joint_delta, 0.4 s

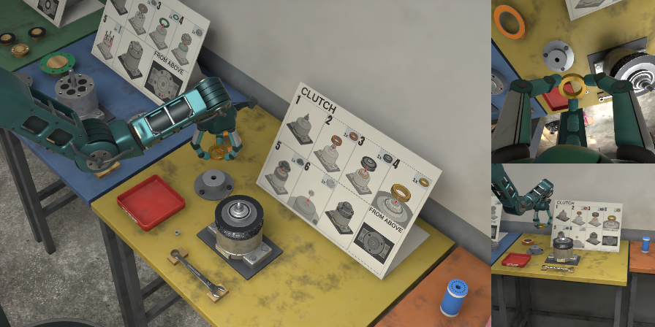R joints -16 30 77 34 -86 122, 539 196 998, 0 -1 -100, -21 -98 1, 41, tips 0 -29 152, 24 14 152, -25 14 152. Torso joints 830. Camera 443 -976 2177, 10 69 -72, 99 -14 0

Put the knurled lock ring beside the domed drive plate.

R438466441409702664485t500514495i487490494m514489493
